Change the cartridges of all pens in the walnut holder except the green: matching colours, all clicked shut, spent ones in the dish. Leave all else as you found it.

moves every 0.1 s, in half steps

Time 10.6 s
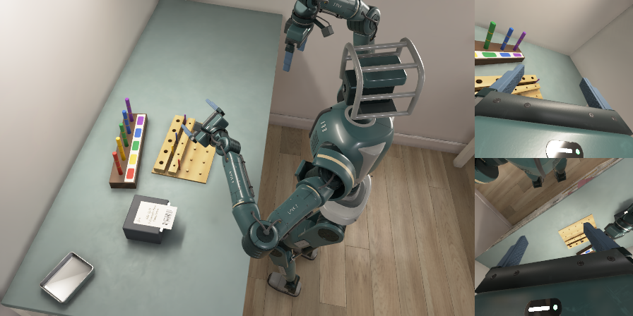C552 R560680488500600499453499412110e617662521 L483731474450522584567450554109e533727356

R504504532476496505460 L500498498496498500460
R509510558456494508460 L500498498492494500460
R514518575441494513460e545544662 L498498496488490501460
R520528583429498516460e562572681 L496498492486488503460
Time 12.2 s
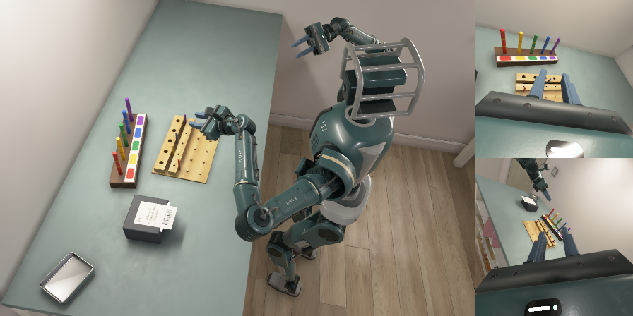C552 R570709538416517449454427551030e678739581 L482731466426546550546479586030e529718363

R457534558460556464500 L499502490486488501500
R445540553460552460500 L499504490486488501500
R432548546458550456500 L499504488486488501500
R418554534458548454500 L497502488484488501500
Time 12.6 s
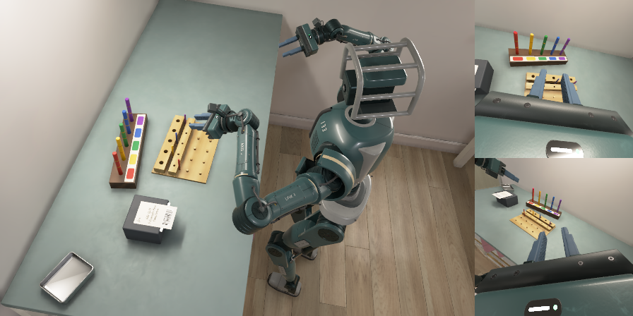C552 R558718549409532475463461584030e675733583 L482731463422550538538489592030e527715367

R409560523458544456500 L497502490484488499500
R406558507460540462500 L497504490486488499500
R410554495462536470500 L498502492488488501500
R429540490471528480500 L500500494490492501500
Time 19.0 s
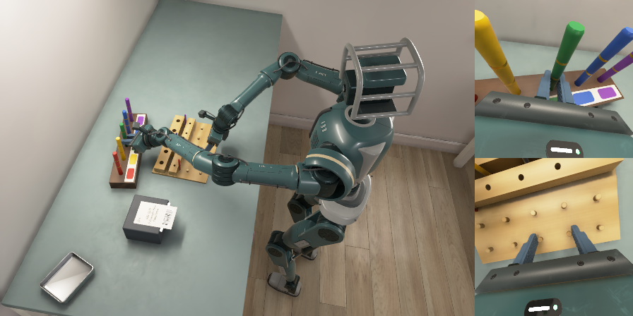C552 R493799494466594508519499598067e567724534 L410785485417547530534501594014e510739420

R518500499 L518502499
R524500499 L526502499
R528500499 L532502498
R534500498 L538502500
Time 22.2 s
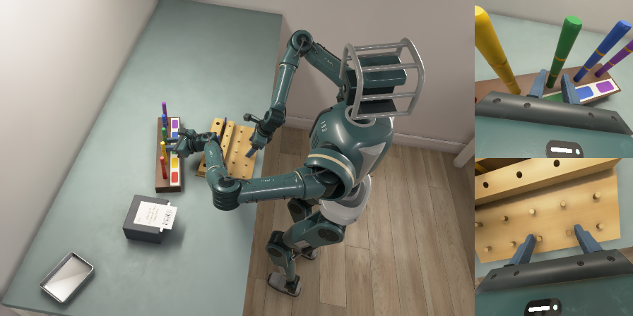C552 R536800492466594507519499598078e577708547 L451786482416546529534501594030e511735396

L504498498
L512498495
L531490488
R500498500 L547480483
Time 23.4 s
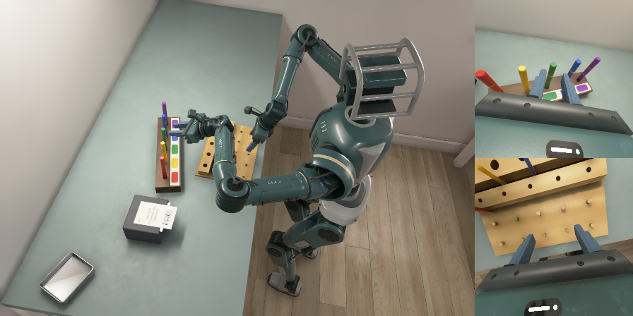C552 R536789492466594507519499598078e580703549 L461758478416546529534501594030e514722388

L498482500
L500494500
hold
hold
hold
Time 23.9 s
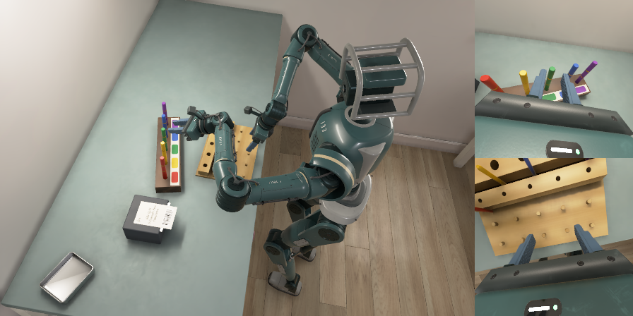C552 R536789492466594507519499598078e580703549 L461755478416546529533501594030e514721387

B499502499
B497506498
B496511497
B494516496
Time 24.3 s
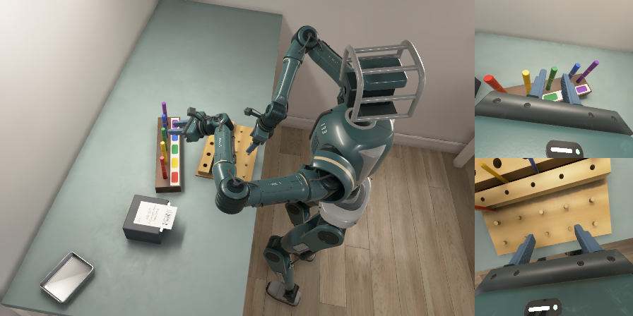C552 R536789489466594508520499598078e581703547 L461755476416546530534501594030e514721386

B492520495
B491524493
B490528492
B488531492
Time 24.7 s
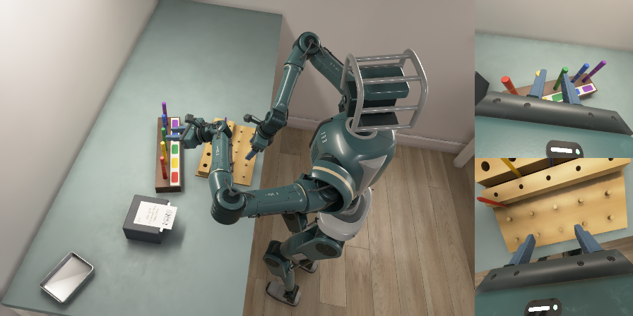C552 R535789480466594508522499598078e581703537 L460755468417546531536501593030e511721377

B487533491
B486535490
B486537490
B486539490
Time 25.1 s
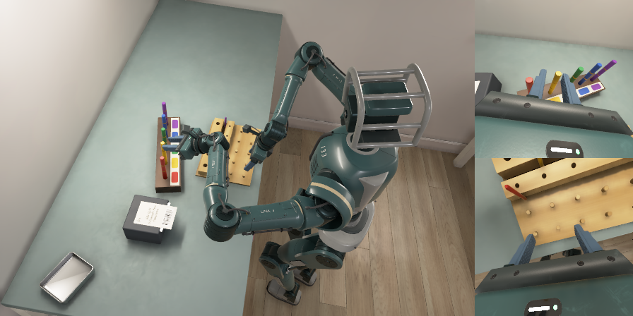C552 R534789466466594509525499597078e581703523 L458755457418546534539501592030e507721365

B486539489
B485539489
B485538489
B486537490
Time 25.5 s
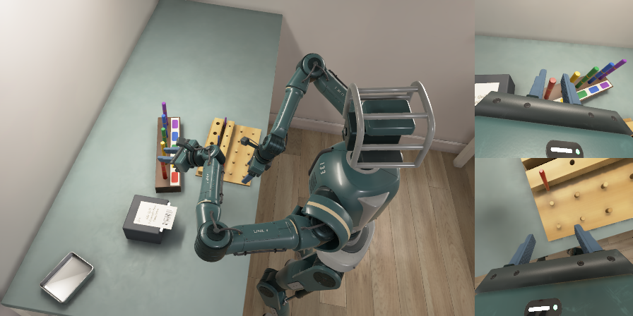C552 R532789452467594510528499596078e581703506 L456755444419546536542501591030e502721351

B487535491
B488533491
B489529492
B490526493
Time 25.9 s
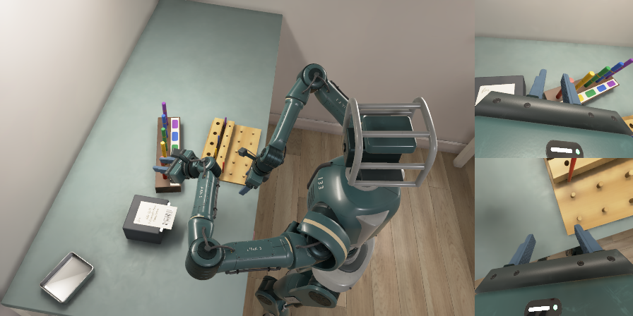C552 R529789440467594511530499595078e580703493 L453755434420546538544501590030e497721339

B491523494
B493519494
B494514496
B496510497
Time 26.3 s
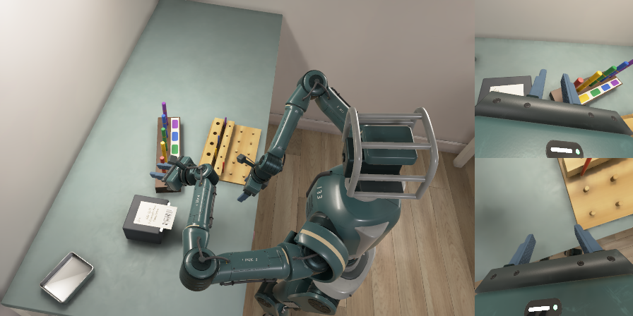C552 R528789433467594512532499595078e580703484 L452755429421546540545501589030e494721333

hold
hold
hold
hold
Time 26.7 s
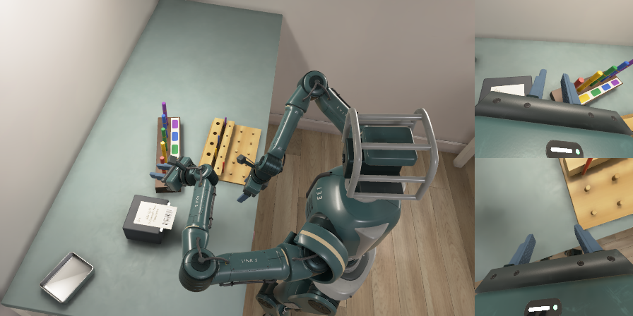C552 R528789433467594512532499595078e579703483 L452755429421546540545501589030e493721332

hold
hold
hold
hold
R500500500500500500460 L504512508500504502500
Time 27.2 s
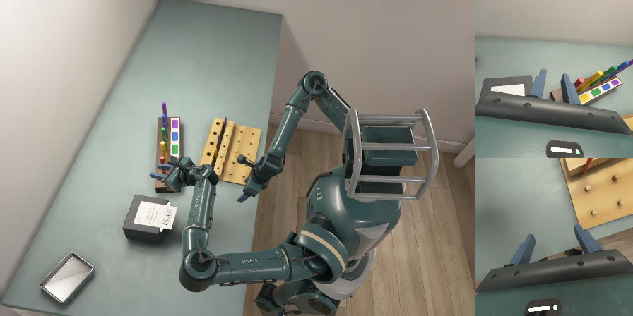C552 R528789433467594512532499595078e580703483 L452755429421546540545501589030e493721332

R498498500500500500460 L511526515502510504500
R488488503500496502460 L522550529504520506500
R472474505500492504463 L530568540506528508500
R450452509498486508500 L534578544506530508500
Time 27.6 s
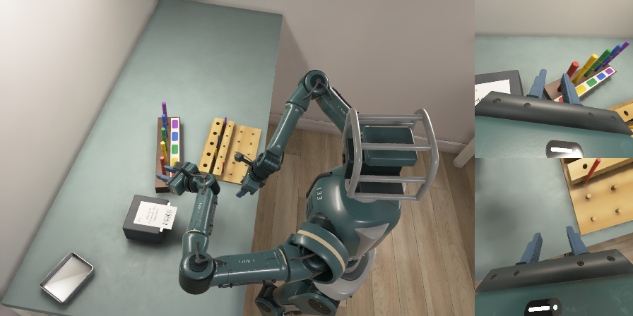C552 R524786433465593510528500596044e580702484 L457767436426541553559500581030e492727332

R431434512499480512500 L530576538506528508500
R421426514499476514500 L522564529504520506500
R419424514499476514500 L515550517502512504500
R419424514499476514500 L509532510
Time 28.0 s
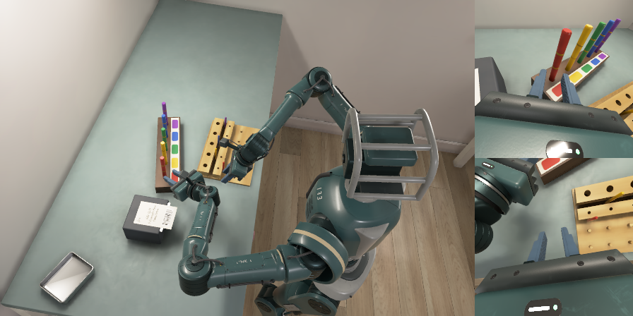C552 R508770437455589503511502599030e583701486 L461780441432537564569501573030e491735334

R417426514499476514500 L502518502500502500500
R413434515499474516500 L498506500
R407444515499472518500e484518495
R401464517499470518500e473532489
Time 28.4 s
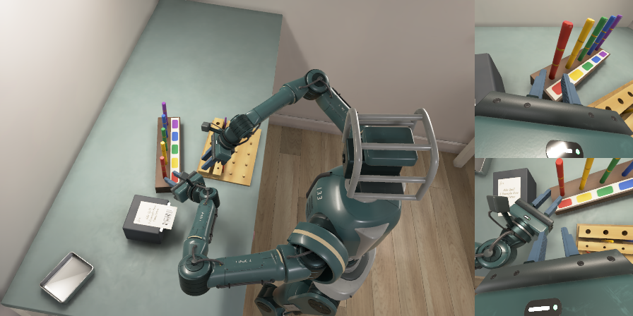C552 R489757440446584492492504600030e581704486 L461781441433537564569501572030e491737335

R397482517499468518500
R395494520499468518500
R395498520499468520500
R401500517499470518500
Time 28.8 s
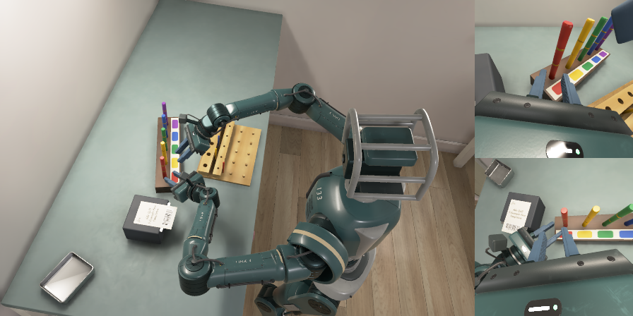C552 R467755445439576478469502595030e572716482 L461781441432537564569501572030e491737335

R411498515499474518500
R432500510499480514500
R454502506501486510500
R476500503500492506500
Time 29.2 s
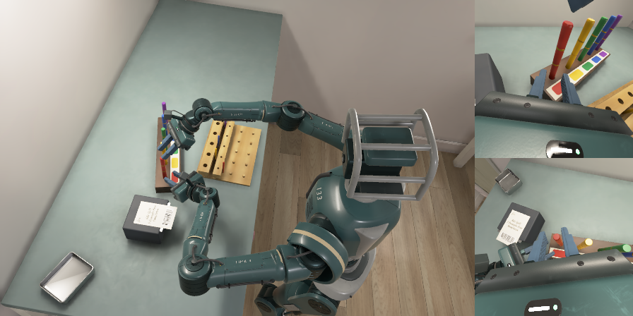C552 R454756447437571469456499590030e564725469 L461781441432537564569501573030e491737335

R490500501
R498500500
hold
hold
R498510498 L494504504
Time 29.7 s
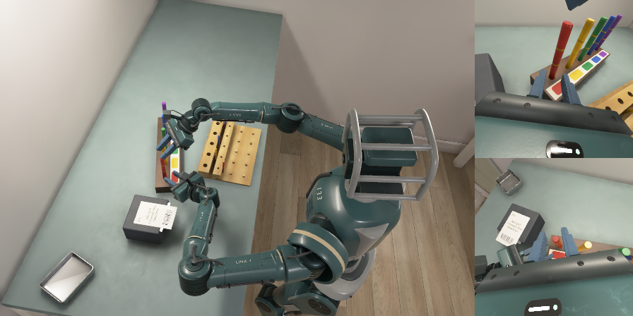C552 R454755447436571469456499590030e563726468 L461781441433537564569501572030e491737335

R496522496 L489508511
R496544496 L479512521
R498560498 L472516530500502500500
R500570500 L470516530
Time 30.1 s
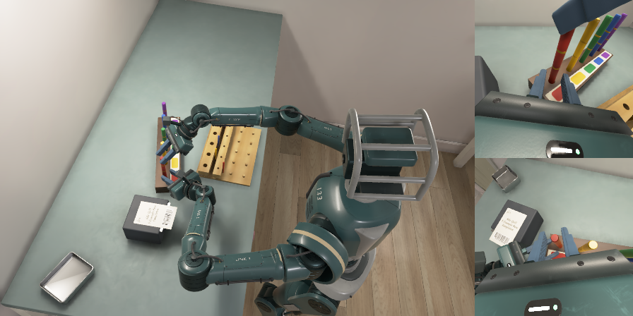C552 R453764446436571469456499590030e563730468 L457783445433537564569501572030e491738339

R500566500 L473514525e498502530
R500550502 L483510517
R500532500 L492504508
R500514500 L498502502
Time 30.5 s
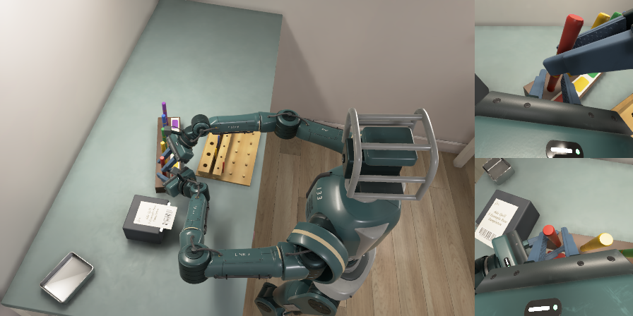C552 R453775446436571469456499590030e563736469 L453786449433537564570501572030e491739343

hold
hold
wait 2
R500500500500500500470 L500500500500500500470
hold
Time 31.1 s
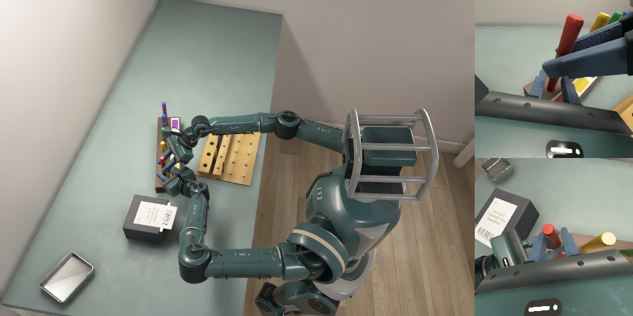C552 R453775446436571469456499590030e563736469 L453786449433537564570501572030e491739343

L498500498
hold
hold
L500500500
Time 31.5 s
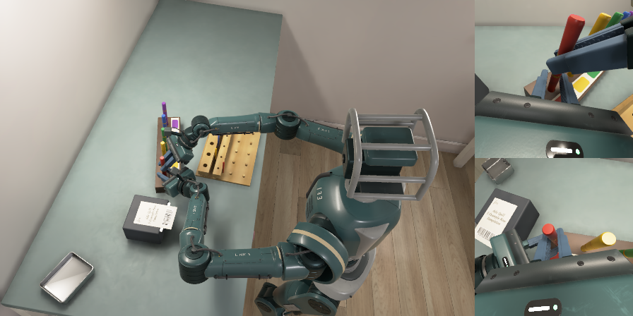C552 R453775446436571469456499590014e563736469 L453786449433537564570501572020e491739343

hold
hold
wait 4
R500496502 L500502500
R500492502 L500504500
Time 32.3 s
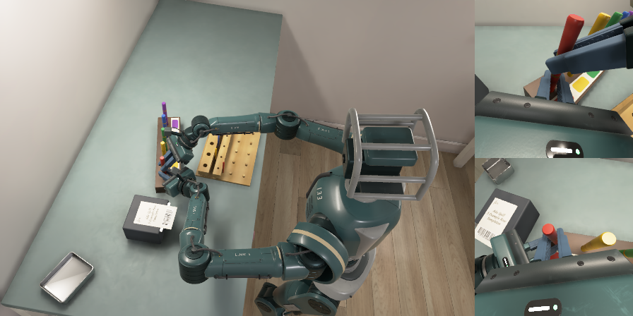C552 R453775446436571469456499590014e563736469 L453785449433537565570501572014e491739343

R500486500 L500506500
R500478500 L500508498
R500474500
R500478500
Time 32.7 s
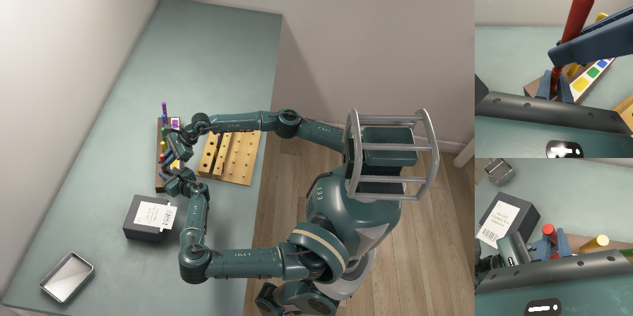C552 R453771446436571469456499590014e563734469 L453786449433537565570501572014e491739343

R500482500 L498502500
R500484500
L500500500
hold
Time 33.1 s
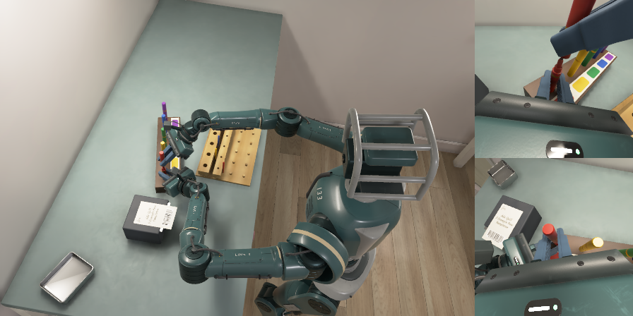C552 R453768446436571469456499590014e563732469 L453786449433537564570501572014e491739343

hold
hold
R504486502502498500500 L500500500500500500512
R510470507502496498500
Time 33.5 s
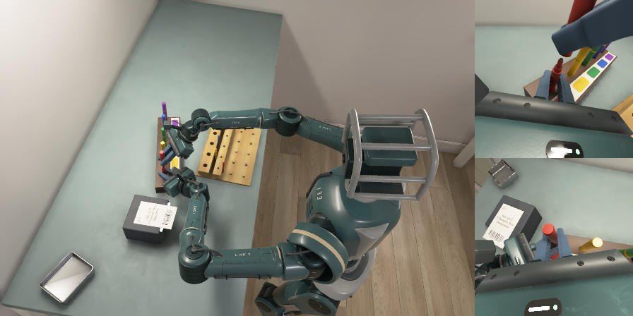C552 R454766447437571469455499589014e563732469 L453786449433537564569501572020e491739343

R527448521502488498500
R548436532502478496500 L500498500
R566442545504470494500 L500486500
R577462550506466492500 L502472500
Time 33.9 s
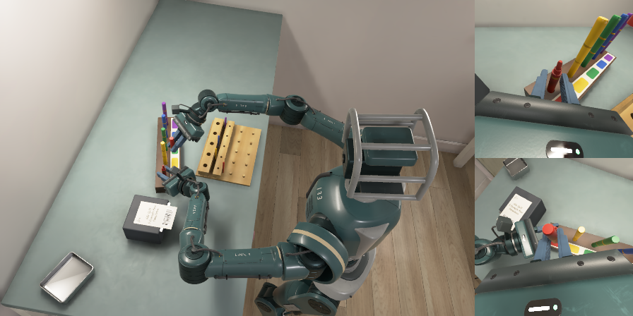C552 R464755454445574461441498581014e568726478 L453784449433537564570501572026e491738343

R571482548506468492500 L502456500
R560494539504472494500 L500446500
R537502522502482496500 L500454500
R519502511500492498500 L500470498
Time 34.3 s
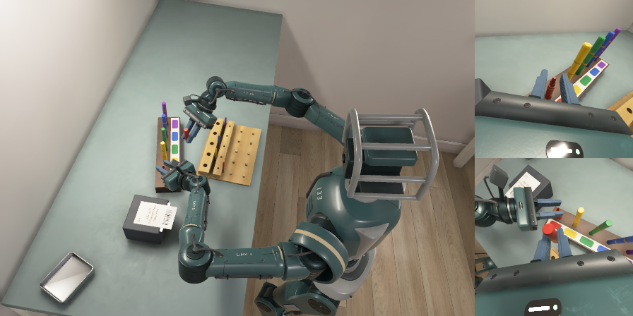C552 R475753461455577455428499570014e573725486 L453774449433537564569501572026e491733341

L502486500
L500496500
hold
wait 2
L500500500500500500480
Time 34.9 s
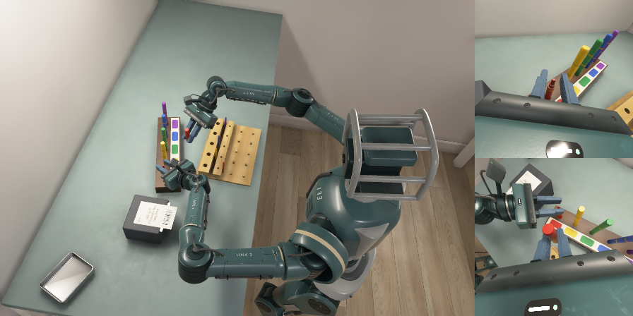C552 R475753461455577454428499569014e574725487 L453773449433537564569501572026e491732341

hold
hold
hold
hold
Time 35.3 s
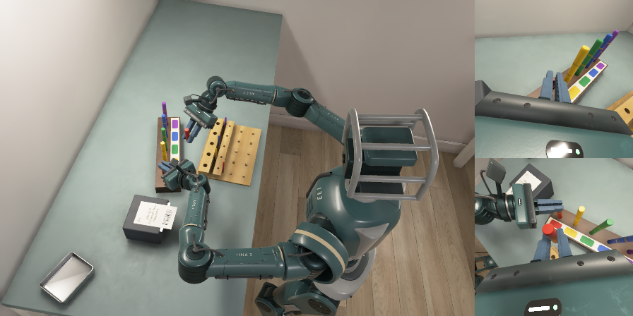C552 R475753461455577454428499570014e574725487 L453773449433537564569501572006e491732341

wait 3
L500490500
L500476500
L500454500
L500440500
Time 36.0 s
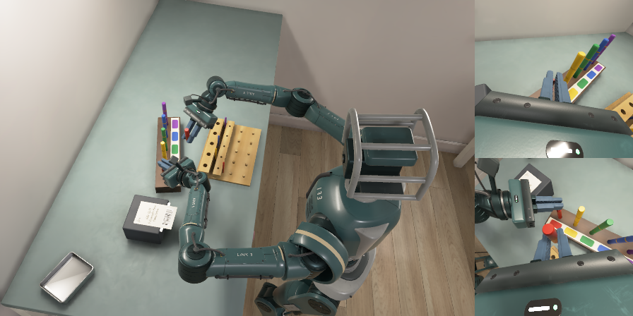C552 R475753461455577454428499570014e574725487 L453768449433537564569501572006e491729340

L498434498
L496442494502498498500
L487460481504492496500e505476484
L476478463508486494500e505490476
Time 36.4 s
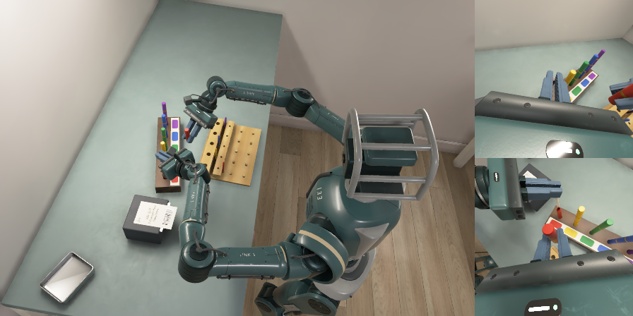C552 R475753461455577454428499569014e574725487 L452756447432537563568499574006e492723338

L463492444511480489500e504504468
L452500430515474487500e506510460
L450502425517470485500
L450502423517468485500
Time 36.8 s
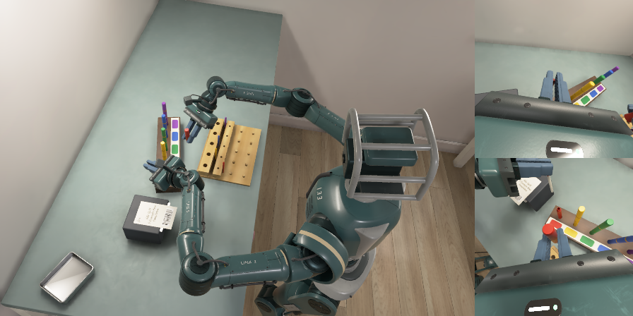C552 R475753461455577454428499570014e574726487 L443756434425538554553485584006e493724329

L450500423517468485500
R500500500 L448502421517470485500
L448502423515470485500
L450502423515470485500
